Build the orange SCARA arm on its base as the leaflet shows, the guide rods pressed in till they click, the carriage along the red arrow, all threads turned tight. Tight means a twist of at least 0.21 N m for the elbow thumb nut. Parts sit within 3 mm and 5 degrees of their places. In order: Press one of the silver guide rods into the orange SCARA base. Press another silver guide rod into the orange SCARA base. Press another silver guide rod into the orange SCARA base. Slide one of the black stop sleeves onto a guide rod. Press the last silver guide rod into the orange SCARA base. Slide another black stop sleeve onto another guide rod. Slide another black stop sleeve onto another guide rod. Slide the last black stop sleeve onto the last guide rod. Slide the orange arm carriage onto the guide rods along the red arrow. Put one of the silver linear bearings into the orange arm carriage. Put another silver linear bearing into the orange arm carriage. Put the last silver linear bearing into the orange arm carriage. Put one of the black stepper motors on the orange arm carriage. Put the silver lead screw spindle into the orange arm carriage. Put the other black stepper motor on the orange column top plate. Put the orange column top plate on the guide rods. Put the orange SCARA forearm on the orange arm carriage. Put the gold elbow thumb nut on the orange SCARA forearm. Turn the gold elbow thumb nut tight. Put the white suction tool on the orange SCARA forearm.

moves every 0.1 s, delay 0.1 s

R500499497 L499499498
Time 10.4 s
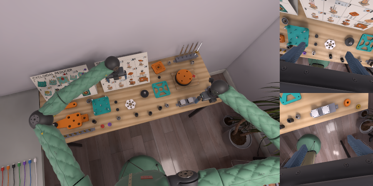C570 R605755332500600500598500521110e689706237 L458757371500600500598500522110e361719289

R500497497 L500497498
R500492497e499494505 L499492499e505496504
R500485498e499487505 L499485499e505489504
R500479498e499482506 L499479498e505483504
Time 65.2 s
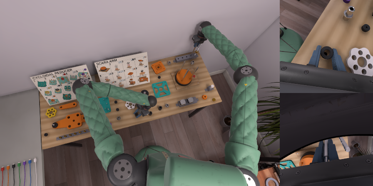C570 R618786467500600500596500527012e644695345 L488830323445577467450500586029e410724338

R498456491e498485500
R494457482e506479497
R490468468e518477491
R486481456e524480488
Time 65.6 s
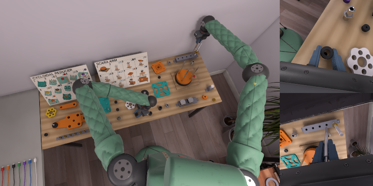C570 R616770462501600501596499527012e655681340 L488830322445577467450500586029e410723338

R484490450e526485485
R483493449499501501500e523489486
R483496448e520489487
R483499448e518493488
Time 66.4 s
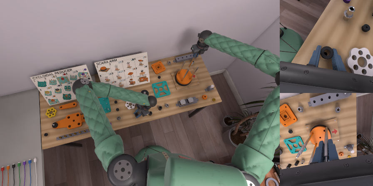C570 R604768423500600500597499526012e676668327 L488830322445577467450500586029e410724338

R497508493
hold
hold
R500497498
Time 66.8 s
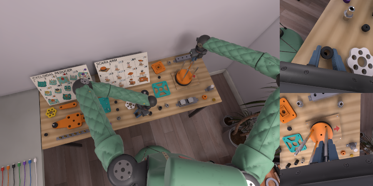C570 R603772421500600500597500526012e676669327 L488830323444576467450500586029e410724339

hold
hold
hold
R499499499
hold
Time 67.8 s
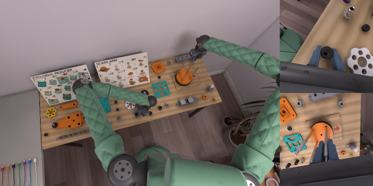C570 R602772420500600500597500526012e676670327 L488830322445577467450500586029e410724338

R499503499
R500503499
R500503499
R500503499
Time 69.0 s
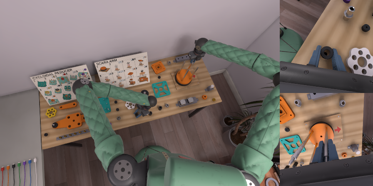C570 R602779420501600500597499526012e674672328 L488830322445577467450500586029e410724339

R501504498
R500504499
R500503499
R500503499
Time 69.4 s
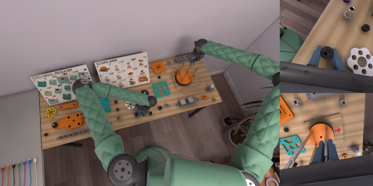C570 R602781420500600500597500526012e674674329 L488830322445577467450500586029e410724338

R500503499
R500503499
R500504499
R500506498
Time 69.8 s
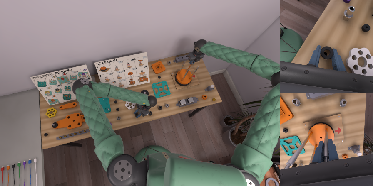C570 R602782420500600500597500526012e674675329 L488830322445577467450500586029e410724339

R500508499
hold
R500499499
hold
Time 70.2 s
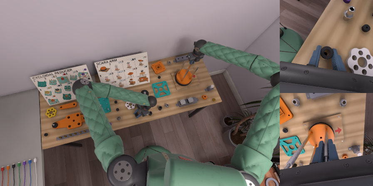C570 R602783420500600500597500526012e674676329 L488830322444577467450500586029e410724339

hold
hold
hold
hold
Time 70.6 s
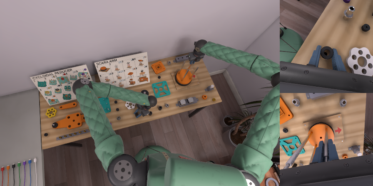C570 R602783420500600500597500526012e675675329 L488830322445577467450500586029e410724339

R500498498
hold
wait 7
R500498498500500500516 L500489499
L502479501500501500500
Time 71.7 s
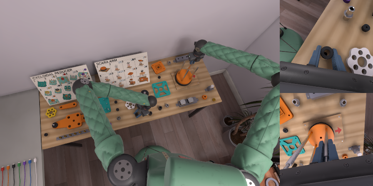C570 R602783420500600500597500526012e675675328 L488830322444576467450500586029e410723338

L512468507500504500500
L523462514500508500500
L532461522500512500500
R501498500 L536463524500514501500
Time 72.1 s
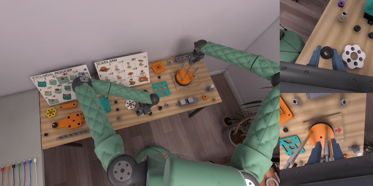C570 R602782420500600500597500526028e675675328 L494816327443577472457500590029e416716343

R500490500 L539465526500516501500e548469528
R500479499 L539466527500517500500e555458528
R500466498 L539468528500518500500e551462523
R500457498 L540468528500519500500e549470518
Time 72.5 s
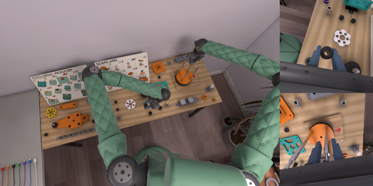C570 R602777421500600500597500526028e676671327 L510802339437576486479501598029e436701354

R504454498 L540470527501519500500
R511458500 L538470527501519500500e550460512
R528478503e507499495 L538472527500520500500e548460508
R545498505e512509494 L539472529500520499500e540470505
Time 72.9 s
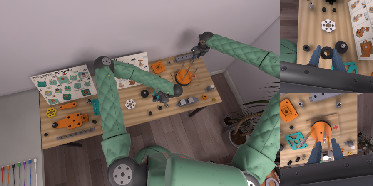C570 R606760421500600500597500526028e680665322 L527790351435576505507500600029e455685359

R553512505e514517494 L538475527500519499500
R553517505e514519493 L539474528501519500500
R550518505e510519496 L537474525501519500500
R549518505501500499500 L536474526500520499500
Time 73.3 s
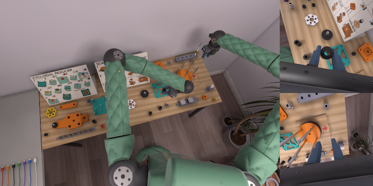C570 R631767424500600500597501526028e688670317 L546778364440576524538500593029e468676360

R549518505 L536475525500520499500
R550520504e507525499 L539474526501520500500
R549523504e504525501 L540475526501519500500
R548526505e501525503 L541475527500520500500
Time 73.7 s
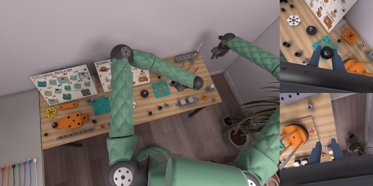C570 R650775426500600500597500526028e694677313 L561769374448576538560500580029e478668359

R541529504e498527506 L540477527500520499500
R534530503e495526508 L541476528500520499500
R520526501 L543476528501520499500
R508517500 L543478527501519499500e521503500
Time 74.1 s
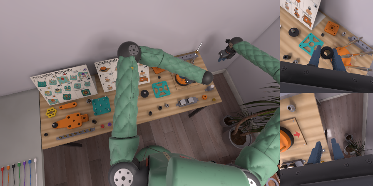C570 R666788428500600500597500526028e696684313 L579760386461577551580501560029e486662358

R501509498 L545479528500519499500e521509501
R499501499 L545483528500519500500
L543494527501517500500
L539504524501515499500
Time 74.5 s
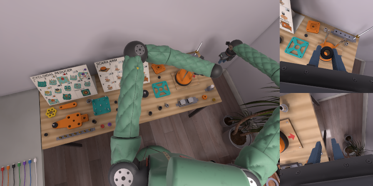C570 R667792428500600501597500526028e696685313 L598753398476577560593501536029e495663357

L523513514500509499500
L508515505
L500510500
hold
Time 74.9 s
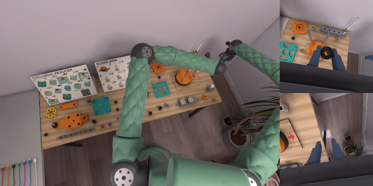C570 R668792428500600501597500526028e696685313 L607758404483577562597501526029e499667358

hold
hold
hold
hold
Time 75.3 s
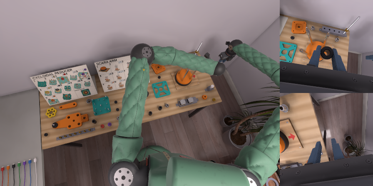C570 R667792428500600501597500526028e696685313 L607758404483577562597500526029e499667358

L497499499
R498498499
L497499499
hold
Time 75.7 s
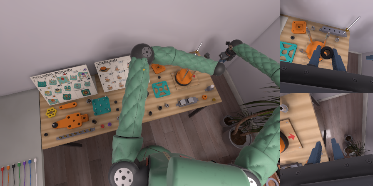C570 R667792428500600501597500526028e696685313 L606759404483577562597500526029e498667358

hold
hold
R499498499 L499499499
L500501499
L500503499
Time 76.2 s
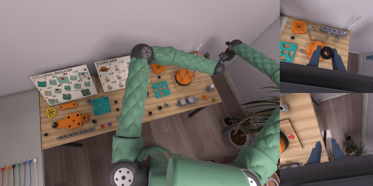C570 R667792428500600501597500526028e696685313 L606759404483577562596500526029e499667358

L500504499
L499504499
L499503499
L499503499
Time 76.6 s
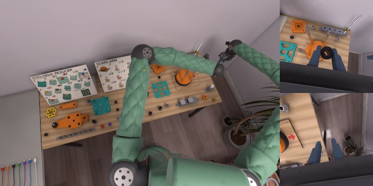C570 R667792428500600501597500526028e696685313 L607762404483577562596500526029e499669358

L499503498
L499504498
L499503499
L498503499
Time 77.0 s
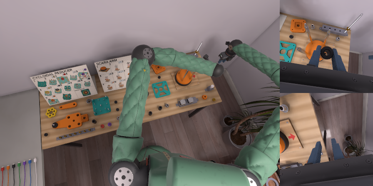C570 R667792428500600501597500526028e696685313 L607764404483577562596500526029e500670358

L498503499
L499504498
L499504498
L499504499
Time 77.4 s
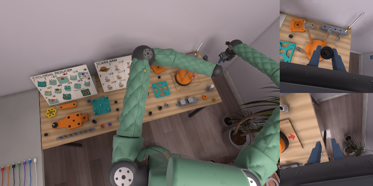C570 R667792428500600501597500526028e696685313 L607766404483577562596500526029e500671358

L499504499
hold
L498500499
L498499499
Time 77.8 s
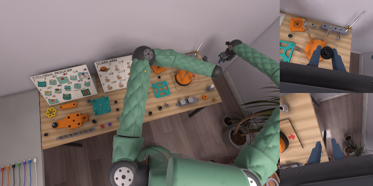C570 R667792428500600501597500526028e696685313 L607768404483577562596500526029e500672358

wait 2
L499508498
L499519498
L499531499
L499536499
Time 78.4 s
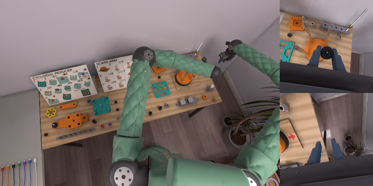C570 R667792428500600501597500526028e696685313 L607773404483577562597500526029e502677359

L499540499
L499539499
L499541498
L499540499
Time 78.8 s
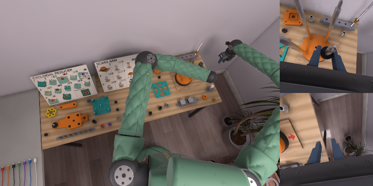C570 R667792428500600501597500526028e696685313 L607790404483577562596500526029e505688359

L498541498
L499538499
L499531498
L499521499
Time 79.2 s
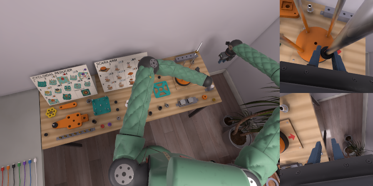C570 R667792428500600501597500526028e696685313 L607808404483577562596500526029e508699359

L499514498
L498508499
L499502499
hold
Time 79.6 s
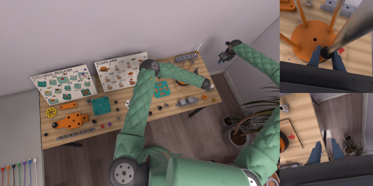C570 R667792428500600501597500526028e696685313 L607814404483577562596500526029e509702358

L499499499
hold
L499499499500501500515
hold
L499499499500500500500
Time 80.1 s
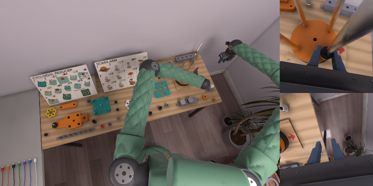C570 R667792428500600501597500526028e696685313 L607814404483577562597500525043e509702358

hold
L499497498
L500490492
L502482486
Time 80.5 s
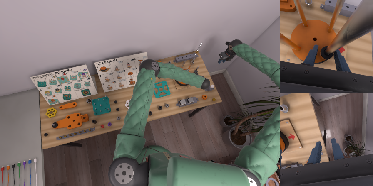C570 R667792428500600501597500526028e696685313 L607813403483577562597500526044e509701358

L505472478
L505466473
L499464474500498500500
L489466477499495500500
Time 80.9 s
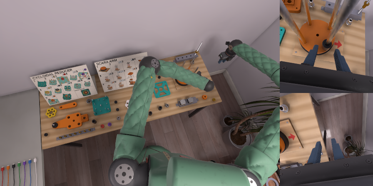C570 R667792428500600501597500526028e696685313 L609800394483576562596500526044e508693359

L469475478497489499500
L453484479496484498500
L443491479496481498500
L444495478496480499500
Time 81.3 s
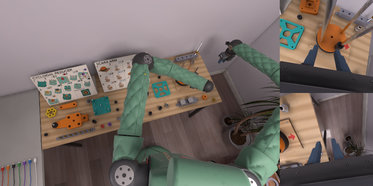C570 R667792428500600501597500526028e695685313 L592793385473580554589499545044e495688361

L447498478496480499500
L449499478496480498508
L449500479496480497500
L451500479497480497500
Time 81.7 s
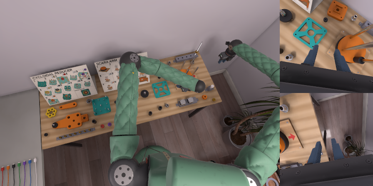C570 R667792428500600501597500526028e696685313 L571792376463583541573499568052e478689362

L452501479497480497500
L452501480497479497500
L454501481497480497500
L455501481497480497500
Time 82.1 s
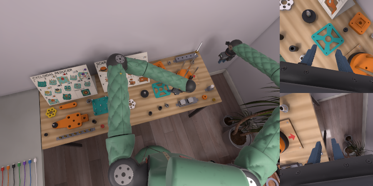C570 R667792428500600501597500526028e696686313 L552793368457587526551499586052e460693360

L456502480498480497500
L458502481498480496500
L459501481498480496500
L458501482499480496500e458507487
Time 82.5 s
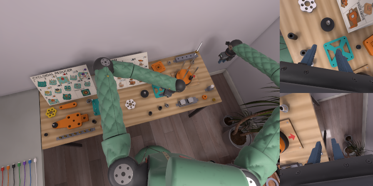C570 R667792428500600501597500526028e696686313 L534794360457590511524500597052e440697356

L459502482499481496500
L460502482499481496500
L459502481500480496500
L460502482500481496500
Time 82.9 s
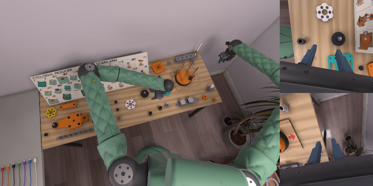C570 R667792428500600501597500526028e696686313 L517795353461592499496500600052e421699348

L460502483500481496500
L461502483501481496500
L461502483501480496500
L461502483501480496500e458502469
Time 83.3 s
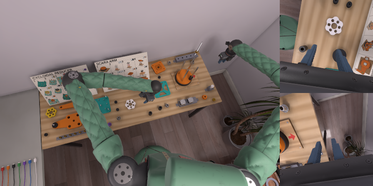C570 R667792428500600501597500526028e696686313 L501796346469594490468500595052e400701335

L461502483502481496500
L462502484502481496500
L461503484502481496500
L460503484502481497500
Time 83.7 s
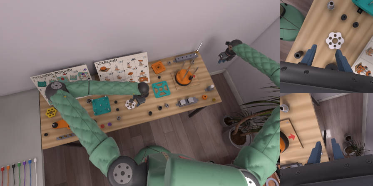C570 R667792428500600501597500526028e696686313 L485798339478596485442500582052e381702318

L460503484503481497500
L461503484503481497500
L460503484503481497500e468498453
L459504484503480498500
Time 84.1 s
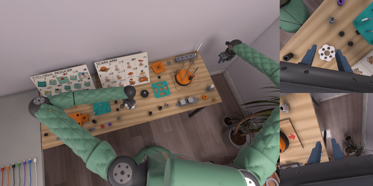C570 R667792428500600501597499526028e695686313 L466800332488598484420500560052e365702297

L459504484504480498500
L458505483504481498500
L458504484504481498500
L458505484504481499500
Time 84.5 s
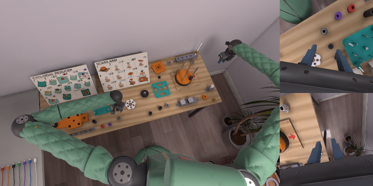C570 R667792428500600501597499526028e695686314 L450802326495599487407500538052e353702271

L457505483504481499500
L455507482504481499500
L453508482504480499500
L453509483505481500500
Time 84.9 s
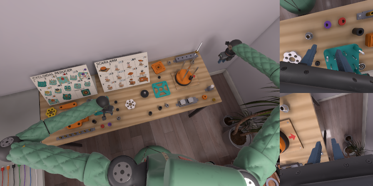C570 R667792428500600501597499526028e695686314 L431805319500600492401500510052e346699245

L451511482505481501500e496495450
L450514481504481501500e498497453
L454518483504483501500e500498465
L460522484503486501500e500496476
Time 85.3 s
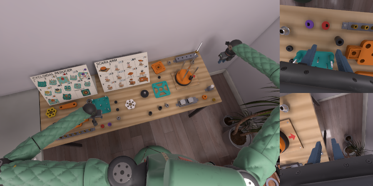C570 R667791428500600501597499526028e695687314 L410812312500600498401500483052e345697222

L474522490502491501500e500499493
L487518494501495500500
L496509499
hold
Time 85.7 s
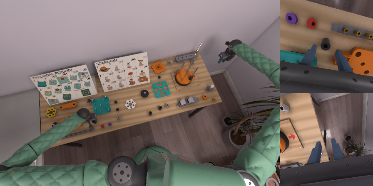C570 R667792428500600500597499526028e695687314 L403820309500600499403500474052e345696219

hold
L501498498
hold
hold
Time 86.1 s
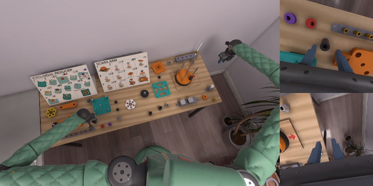C570 R667792428500600501597499526028e695687314 L403820309500600500403500474052e345696219

L502498500
L503498500
hold
hold
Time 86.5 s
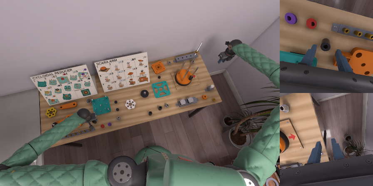C570 R667792428500600501597499526028e695687314 L403820309500600500403500475052e345696220

hold
L502507498
L503515498
L503520499
L501519499
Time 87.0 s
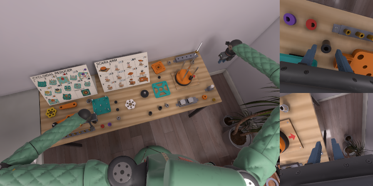C570 R667792428500600501597499526028e695687314 L404824309500600500403500474052e345697224

L501516499501500500500
L501510499
L501504499
L501500498
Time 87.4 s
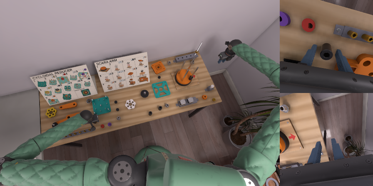C570 R667792428500600501597499526028e695686314 L404831309500600500403500474052e345698228

hold
L501499499500500500460
L501499499500500500460
L501498499500500500460
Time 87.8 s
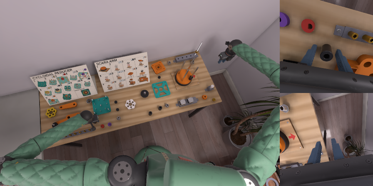C570 R667792428500600501597499526028e695687314 L404831309500600500403500474052e345698228

L500498499500500500460
L500498499500500501490
L501499499500500501490
L501498499500500500490
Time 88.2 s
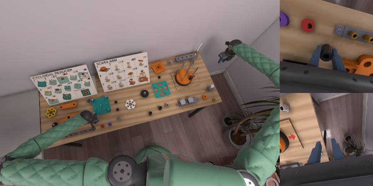C570 R667792428500600501597499526028e695687314 L404831309500600500403500475029e345698229

hold
hold
L501499499
hold
hold
